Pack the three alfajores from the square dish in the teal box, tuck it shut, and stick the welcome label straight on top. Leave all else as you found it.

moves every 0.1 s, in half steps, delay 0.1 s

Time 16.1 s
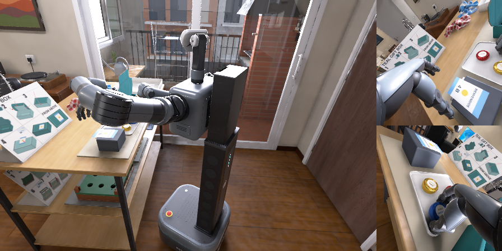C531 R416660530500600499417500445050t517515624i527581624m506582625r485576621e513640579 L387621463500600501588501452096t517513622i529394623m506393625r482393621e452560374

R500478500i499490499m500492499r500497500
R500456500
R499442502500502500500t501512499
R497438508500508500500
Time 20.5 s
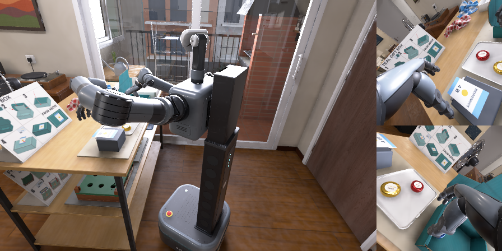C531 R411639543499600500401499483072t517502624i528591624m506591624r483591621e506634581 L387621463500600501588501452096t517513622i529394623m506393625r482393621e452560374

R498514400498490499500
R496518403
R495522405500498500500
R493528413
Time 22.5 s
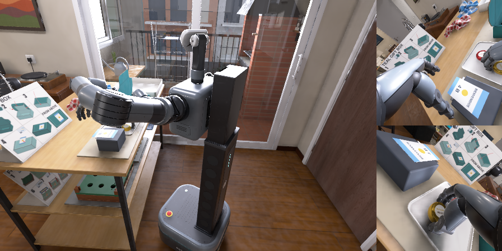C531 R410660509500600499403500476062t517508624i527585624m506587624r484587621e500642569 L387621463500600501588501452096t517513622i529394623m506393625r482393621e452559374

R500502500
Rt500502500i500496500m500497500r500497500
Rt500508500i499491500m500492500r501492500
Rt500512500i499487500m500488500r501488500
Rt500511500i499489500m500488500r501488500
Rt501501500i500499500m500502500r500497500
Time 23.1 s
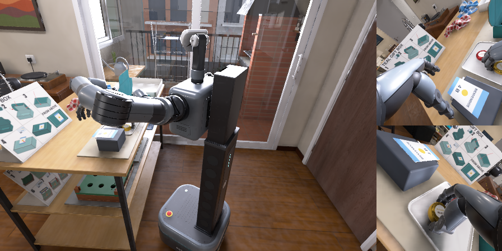C531 R410660509500600499403499476052t516511624i526579625m506580624r485577621e500642569 L387621463500600501588501452096t517513622i529394623m506393625r482393621e452559374

Rt501507500i500498500m500503500
Rt501512499i500496499m500501500
Rt501514499i500494500m500498500
R500500500t501514498i499491499m500496499r500499500
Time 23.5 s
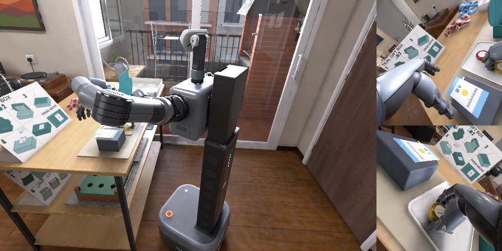C531 R410660509500600499403499476051t516513624i526579625m506581624r485576621e500642569 L387621463500600501588501452096t517513622i529394623m506393625r482393621e452560374

R498482499i499490499m500495500r500497500
R499462502i499489498m500494499
R499444504
R503440514500502500500
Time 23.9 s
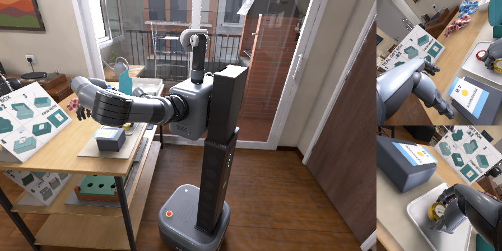C531 R410656509500600499403500477049t516514623i526579625m506580624r485574621e499641569 L387621463500600501588501452096t517513622i529394623m506393625r482393621e452560374

R504444541500506500500t502514499i499491499m500497500
R503454570500510500500
R505464588500512500500
R508470599500512500500
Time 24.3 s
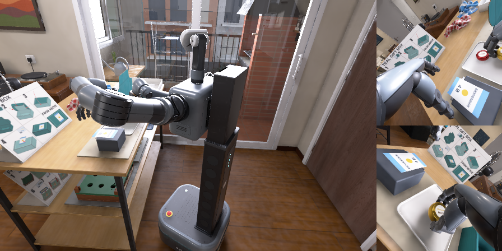C531 R410643520499600499402499482049t516513624i526578625m506579625r485573621e500637574 L387621463500600501588501452096t517513622i529394623m506393625r482393621e452559374

R507476604501512498500
R504482604501512498500
R501488605500512500500
R499494605500510500500
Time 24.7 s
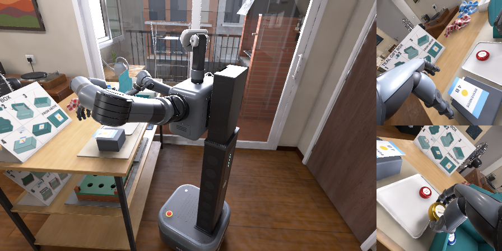C531 R411639543500600499400500491049t516514624i526578625m506580625r485573621e508635581 L387621463500600501588501452096t517513622i529394623m506393625r482393621e452559374

R497498607500510500500
R496498606502510501500
R496498601502508501500
R498498593500508500500
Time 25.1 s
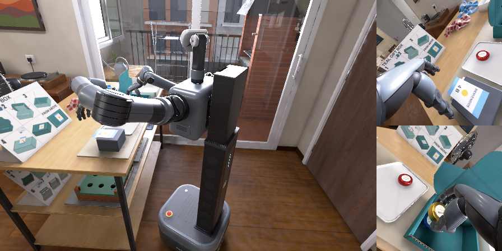C531 R411638566499600500400499498049t516514624i526578625m506580625r485573621e513632586 L387621463500600501588501452096t517513622i529394623m506393625r482393621e452559374

R498500571500508500500
R499500548
R500498524
hold
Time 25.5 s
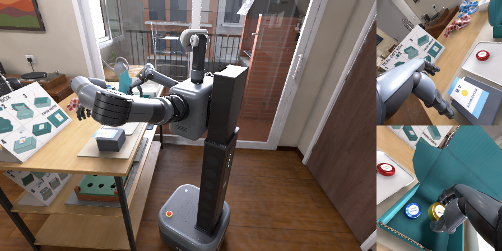C531 R410638580500600499400500502049t516514624i526578625m506580625r485573621e515630588 L387621463500600501588501452096t517513622i529394623m506393625r482393621e452559374

hold
hold
R501520498
R501542498
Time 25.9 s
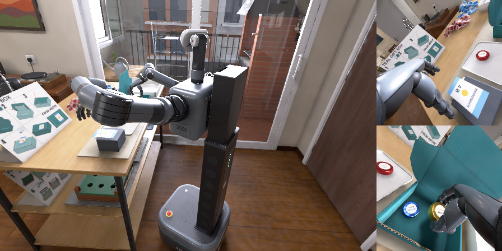C531 R410638580499600500400499502049t516514624i526578625m506580625r485573621e516631588 L387621463500600501588501452096t517513622i529394623m506393625r482393621e452559374

R500564500t503513499m500496499
R500574500
R500566500
R501552498
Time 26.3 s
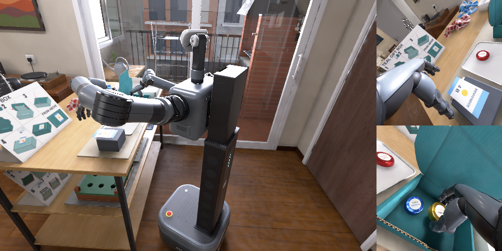C531 R410652580500600499400500502049t517513624i526578625m506579624r485573621e519636585 L387621463500600501588501452096t517513622i529394623m506393625r482393621e452560374

R501538498
R503528499
R500514500
hold
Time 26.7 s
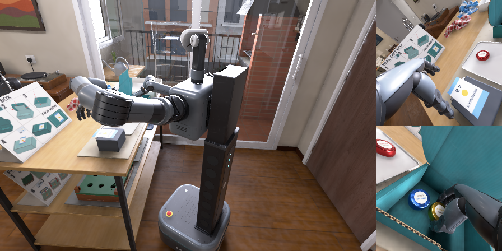C531 R411660580500600500400500502049t517513624i526578625m506579624r485573621e521638584 L387621463500600501588501452096t517513622i529394623m506393625r482393621e452559374

hold
Rt501511499i499493500m500497500
Rt500504500i500498500m500499500
R500498500t500499500i500501500m500501500r500501500
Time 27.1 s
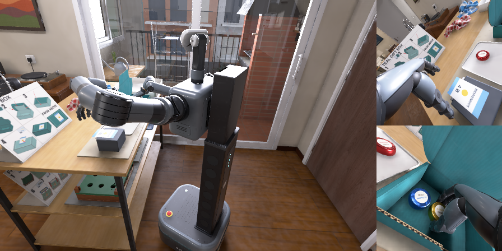C531 R410660580500600500400500502050t517513624i526579625m506579624r485573621e521638584 L387621463500600501588501452096t517513622i529394623m506393625r482393621e452559374

R500494500t500499500i500501500m500501500r500502500
R500476500t500498500i500502500m500502500r500503500
R500456500t500498500i500502500m500503500r500503500
R501434498t500495500i501506500m500506500r499507500
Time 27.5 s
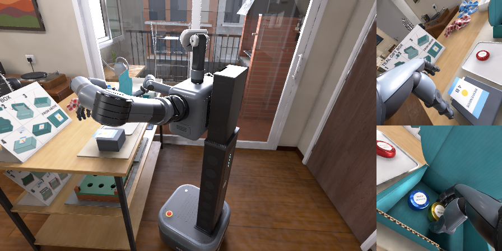C531 R410655580499600499400499502055t517510624i527581625m506582624r485576621e520636585 L387621463500600501588501452096t517513622i529394623m506393625r482393621e452560374

R501422491t500491500i501510500m500510500r499515500
R499426466500498500500t500493500m500508500r499514500
R498444436500494500500
R499468412501492498500m500501500
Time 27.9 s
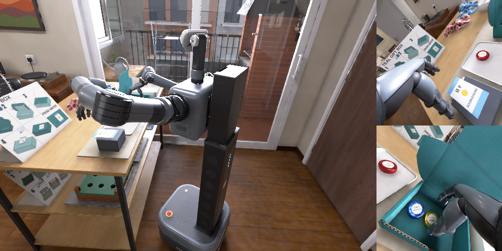C531 R410641575499600500400499501071t517503624i528590625m506591625r484590621e516633586 L387621463500600501588501452096t517513622i529394623m506393625r482393621e452559374

R499488398501490498500
R500498393498490499500
R500500393498490499500
R500498393500490500500
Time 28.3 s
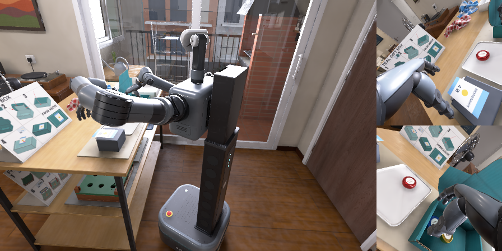C531 R410639550500600500400500493073t517502624i528591625m506591625r483591621e508634582 L387621463500600501588501452096t517513622i529394623m506393625r482393621e452560374

R498498392500490500500
R490502394500492500500
R475506401500492500500
R447518425500494500500
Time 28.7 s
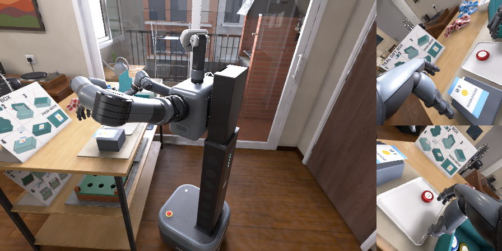C531 R408639527500600500401500487073t517502624i528591625m506591625r483591621e498635575 L387621463500600501588501452096t517513622i529394623m506393625r482393621e452560374

R423526450
R415532472499498502500
R424538484
R454538500
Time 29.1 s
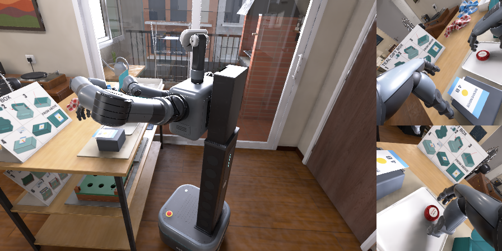C531 R391646519501600500401501485073t517502624i528591625m506591625r483591621e487632567 L387621463500600501588501452096t517513622i529394623m506393625r482393621e452560374

R483536510
R498522511
hold
hold
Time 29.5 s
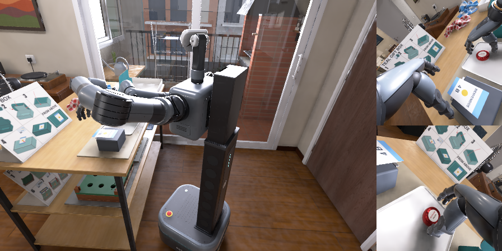C531 R389651520500600500401500485073t517502624i528591625m506591625r483591621e487633566 L387621464500600501588501452096t517513622i529394623m506393625r482393621e452559374

hold
R502512501t500504500i500496500m500496500r500496500
R502526501
R502532501t500504500i500496500r500496500
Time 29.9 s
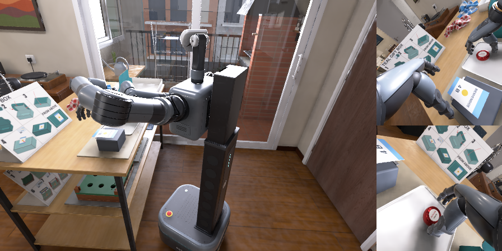C531 R389653520500600500401500485067t517505624i527588625m506588625r484589621e488634566 L387621463500600501588501452096t517513622i529394623m506393625r482393621e452560374

R500530500i500499500
R500528500t500507500i500497500m500498500
R500524500t500501500i500499500m500499500
R500514500t500505500i500497500m500498500
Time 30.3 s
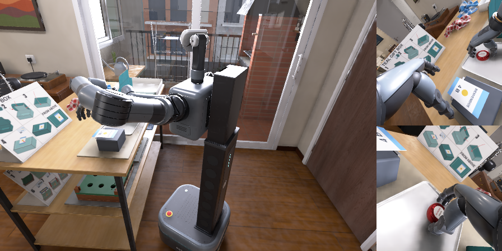C531 R389659520500600500401500485060t517509624i527585625m506586625r484587621e490636565 L387621463500600501588501452096t517513622i529394623m506393625r482393621e452559374

Rt500498500i500501500m500501500
Rm500501500
Rt500497500
Rt500501500i500497500m500497501r500498500
Rt500508500i499492500m500492501r501492500
Rt500511500i499489500m500488500r501488500
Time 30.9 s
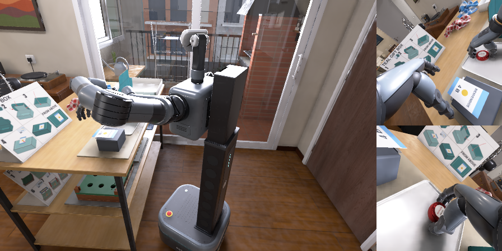C531 R389660520499600500401499485060t517509624i527584625m506586625r484586621e490636565 L387621463500600501588501452096t517513622i529394623m506393625r482393621e452559374

Rt500511500i499489500m500488500r501488500
Rt500501500i500499500m500501500r500497500
Rt501507499i500499499m500502499
Rt501513498i500496499m500500499
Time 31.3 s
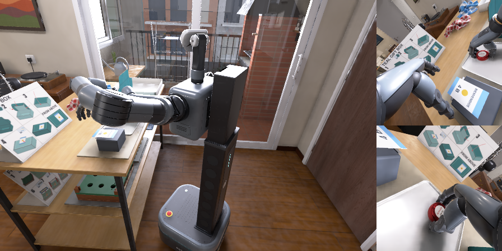C531 R389660520499600500401499485052t516512624i527579625m506580625r485576621e490636565 L387621463500600501588501452096t517513622i529394623m506393625r482393621e452560374

hold
R500500500t501513498i499491499m500494499r500498500
R500484500i499490499r500497500e494490508
R500464500
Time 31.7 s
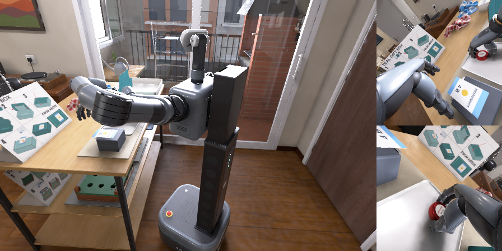C531 R389659520500600500401500485049t517515623i526579625m506580624r485575621e490636566 L387621463500600501588501452096t517513622i529394623m506393625r482393621e452560374

R503446502t501513499
R512440503498502499500
R532442510498504499500
R552448516500506500500
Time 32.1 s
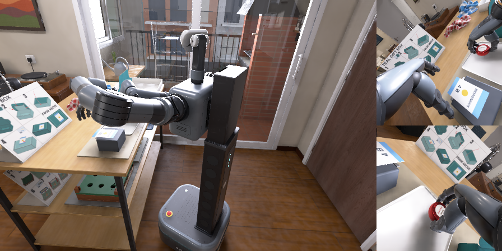C531 R391648521500600499401500486049t516514623i526579625m506580624r485574621e488633567 L387621463500600501588501452096t517513622i529394623m506393625r482393621e452560374

R570458528500510500500
R578466541501510498500
R564474563501508498500
R542484584501508498500
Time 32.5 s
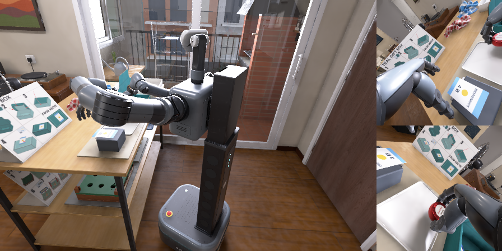C531 R407639530499600500400499493049t516514624i526579625m506580624r485574621e499635576 L387621463500600501588501452096t517513622i529394623m506393625r482393621e452560374

R521494597
R508498602498504499500
R504500602500504500500
R503500603501504498500
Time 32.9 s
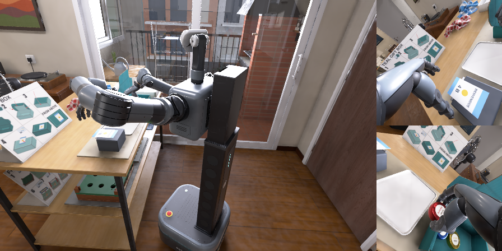C531 R410638552499600499400499497049t516514624i526579625m506580624r485574621e508634583 L387621463500600501588501452096t517513622i529394623m506393625r482393621e452560374

R504498602501504498500
R502498600500504500500t503513499m500495500
R504500602502504501500
R502500600502504501500
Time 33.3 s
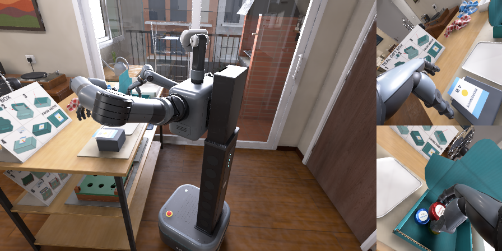C531 R410638574500600500400500499049t517514624i526579625m506580625r485574621e514631587 L387621463500600501588501452096t517513622i529394623m506393625r482393621e452560374

R503498596500504500500
R503498589500504500500
R502498569
R501498544502502501500
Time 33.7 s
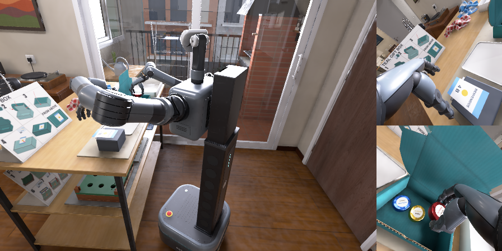C531 R411638593500600499400500502049t518514624i526579625m506579625r485574621e516628590 L387621463500600501588501452096t517513622i529394623m506393625r482393621e452560374

R501500520t500514498m500496499
R501500506
hold
hold
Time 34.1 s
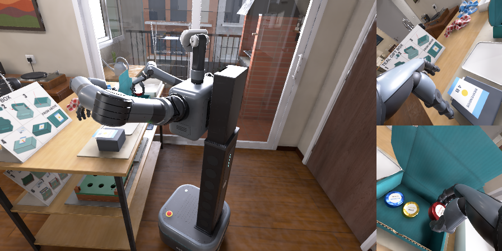C531 R411638596500600500400500502048t517514624i526579625m506580625r485574621e517627590 L387621463500600501588501452096t517513622i529394623m506393625r482393621e452560374

R500520500
R500542500
R500564500
R500574500
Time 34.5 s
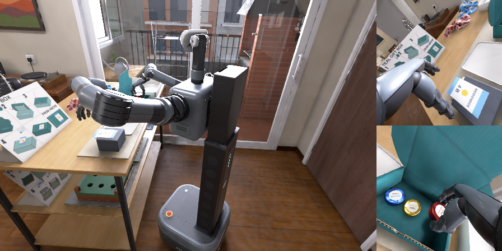C531 R411646596500600500400500502048t516514624i526579625m506580625r485574621e518630589 L387621463500600501588501452096t517513622i529394623m506393625r482393621e452560374

R503568499
R503552499
R501538498
R500528500
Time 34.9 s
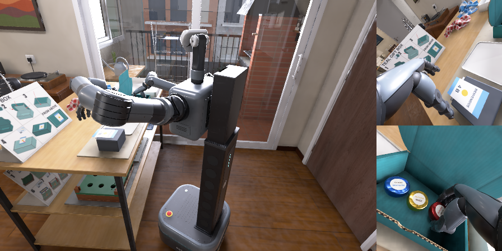C531 R411658596500600500400500502048t516514624i526579625m506580625r485574621e521635587 L387621463500600501588501452096t517513622i529394623m506393625r482393621e452560374

R500516500
hold
hold
R500502500t501506500i500496500m500498500 L502498511503498502500t500495501i499505501m500506500r501506500
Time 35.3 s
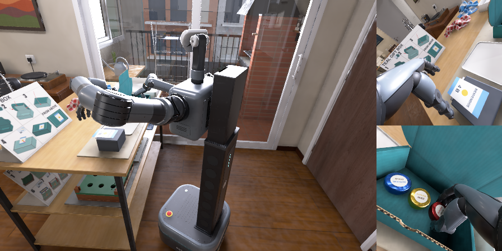C531 R411660596499600500400499502048t516515624i526579625m506580625r485574621e521635586 L387621463500600501588501452096t517513622i529394623m506393625r482393621e452560374

R500500500t500499500i500499500m500499500 L503494524506494502500t500489502i499511501m500511500r501511500
Ri500501500m500501500r500501500 L505492539511490502500t500489501i499511501m500512500r501512500
R500496500t500499500i500502500m500502500r500502500 L506488552514486505500t500488500i499512500m500512500r501512500
R500480500t500499500i500502500m500503500r500503500 L508486563517484507500t500489500i499512500m500512500r501512500
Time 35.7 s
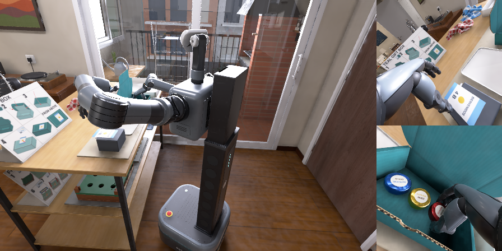C531 R411660596500600500400500502053t516512624i527580625m506581625r485574621e521635586 L388619472497600508591506459077t517500624i528407625m506406625r483407621e446564375

R502460501t500498500i500503500m500503500r500504500 L510486567519484508500t500488500i499511500m500512500r501512500
R503438499t501494500i500505500m500505500r499510500 L510486567519484508500t500486500i499511500m500512500r501512500
R503422499t501496500m500503500r499510500 L509484569519482508500t500488500i499512500m500512500r501512500
R501416498499500502500 L509486569520482506500t500490500i499512500m500512500r501511500
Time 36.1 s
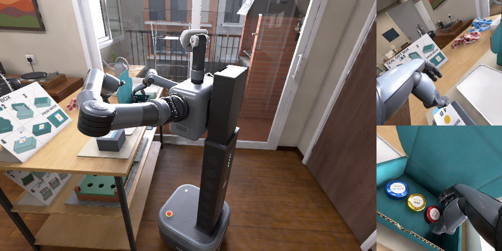C531 R411650596499600500400499502060t517508624i527584625m506585625r484582622e520633588 L389616485491598520594515470050t517486624i527420625m506420625r484420621e436571379

R501416496498500503500 L511486570520484506500t500492500i499505500m500505500r500505500
R501412488497500505500 L511486570519484508500t500498500i500503500m500504500r500504500
R498406482496500509500 L511486570519482508500t500497500
R497402476495500514500 L512486568519482508500t500498499i500504499
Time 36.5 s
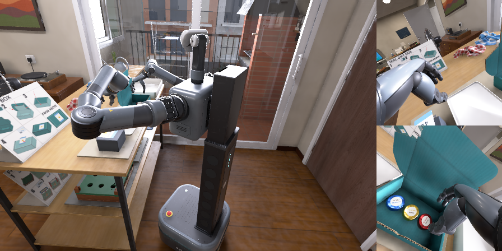C531 R411628593495600498400495502062t517507624i527586625m506586625r484586621e516626591 L391613503482592534596523488033t517478624i526429625m506429625r485429621e419584394

R497402476495500514500 L510486567519482508500t500490498i499507499m500504499
R497402476495498514500 L511486570520484506500t500499500i500500499m500501500
R495404475494498515500 L511486570520484506500i500498501
R495404475494500515500 L509488569519482508500i500496501m500498500
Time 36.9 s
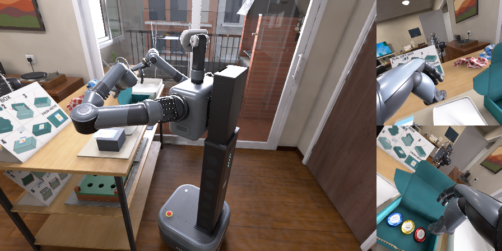C531 R410607588483598495401483502062t517507624i527586625m506586625r484586621e512620592 L393609518473586544596528504027t517474623i525431624m506431624r485430621e410590412

R492408476495500514500 L508490566517484507500m500499500
R475424480497500512500 L503500560514488505500
R454444486498500511500 L498512549509492504500e493494553
R436472491 L490522539e495486535
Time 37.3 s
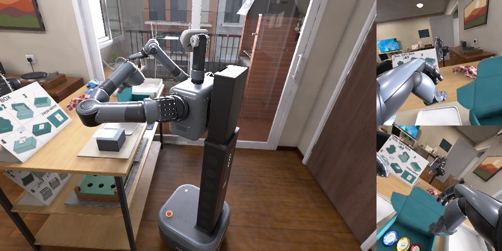C531 R406591584475597492403475503062t517507624i527586625m506586625r484586621e506615592 L394609531466580549594531516030t517476623i526430625m506430624r485430621e408592425

R432494497 L485526533e500498529
R442504500 L488524525502500501500e499510519
R458504501 L493516517e499508512
R480502501 L497508508
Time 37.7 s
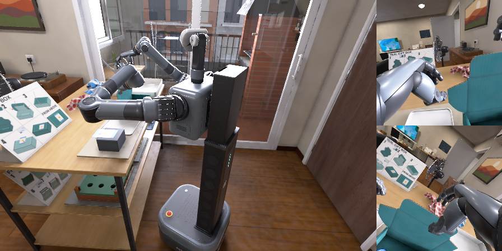C531 R393589583474596492403475503062t517507624i527586625m506586625r484586621e497609589 L391614537464579550593531517030t517476623i526430625m506430624r485430621e407591432

L501502503
R500500500
hold
R500502500t500503500i500498500m500497500r500498500
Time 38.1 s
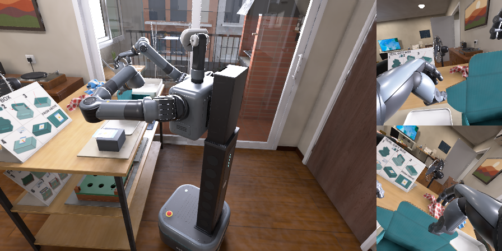C531 R391589583474596492403474503062t517507624i527586625m506586625r484586621e495609588 L391614538464579550593532517030t517476623i526430625m506430624r485430621e407592433

R500504500t500506500i500495500m500495500r500495500
R501508498m500495500
R501512498t500505500i500495500m500495500r500495500
R501514498t500504500i500495500m500495500r500495500
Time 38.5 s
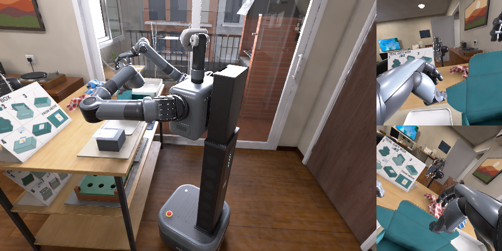C531 R391591583474596492404474503051t517513624i527581625m506580625r484581621e496610588 L391614538464579550593532517030t517476623i526430625m506430624r485430621e407592432

R501516498500498500500t500504500i500495500m500495500r500495500
R501516498t500504500i500495500m500495500r500495500
R500516500t500504500i500495500m500495500r500495500
R500516500t500504500i499495500m500495500r501494500
